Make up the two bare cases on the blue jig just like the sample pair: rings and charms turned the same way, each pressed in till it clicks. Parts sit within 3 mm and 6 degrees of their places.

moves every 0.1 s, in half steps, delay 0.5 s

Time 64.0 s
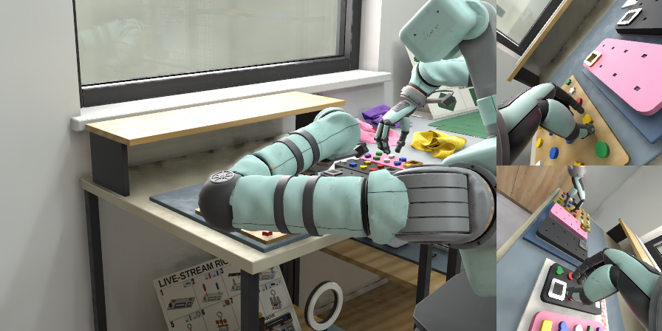C516 R585598622498600499405498468015t512525604i518553605m503553606e676552608 L526611559499600501565502424013t513479605i513443605m505464563e492583487

hold
R499496498
Lt500496500i500504500
L501502498t500495500i500505500e502516501
L501504498t499495500i500505500
Lt499495500i500505500
Lt500495500i501505500
Lt500499500i501506500
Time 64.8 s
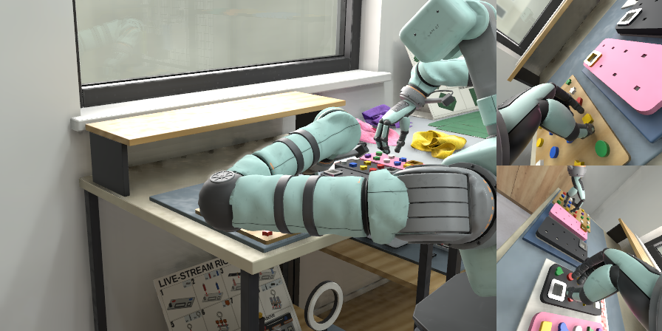C516 R585598622498600499405498468015t512525604i518553605m503553606e676552609 L526611559499600501565502424013t513479605i513443605m505464563e492583487

Lt500495498i500504498m500500499
Lt501492497i501507497m500500497
hold
Lt500491498i501507498m500500497
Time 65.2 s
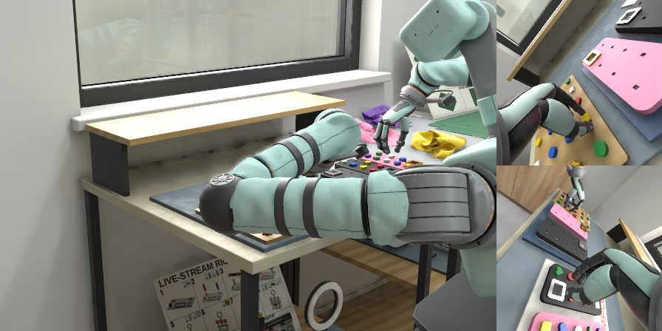C516 R585597622498600499405498468015t512525604i518553605m503553606e676552609 L526611559499600501565502424005t513474605i513449606m505464563e492584487

L501496498m500500497
L501490498
L501478498
L502462501t501492498i501508498m500500497
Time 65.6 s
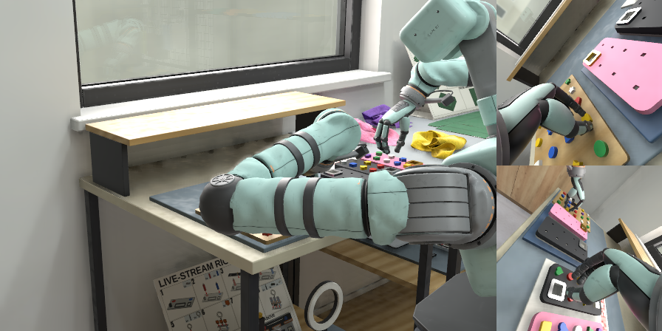C516 R585598622498600499405498468015t512525604i518553605m503553606e676552609 L526611559499600501565502424004t513473605i513450605m505463561e492584487

L504454514
L511458541
L518468566e531492562
L522482581e542508572
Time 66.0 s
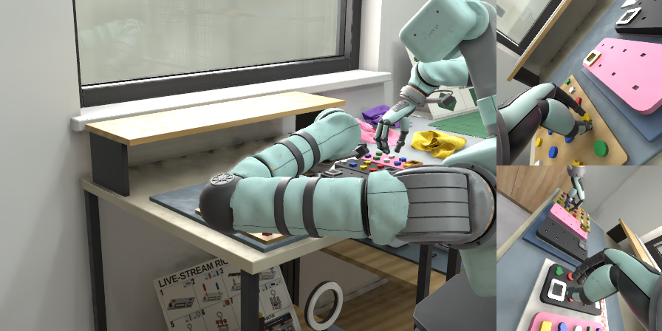C516 R585598622498600499405498468015t512525604i518553605m503553606e676552609 L526610559499600501565502424004t512473605i513449605m505463558e492582487

L523492587e548514572
L523496585e551514567
L521498579
L518502566
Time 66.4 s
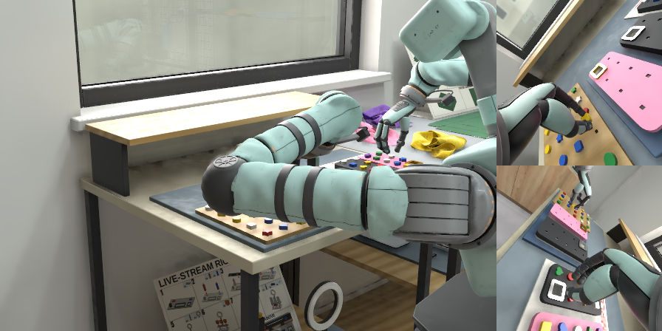C516 R585597622498600500405498468015t512525604i518553605m503553606e676552609 L528602566499600501565502424004t512473605i513450606m505463555e496576496

L513506550
L508512529
L503516510
L500510500
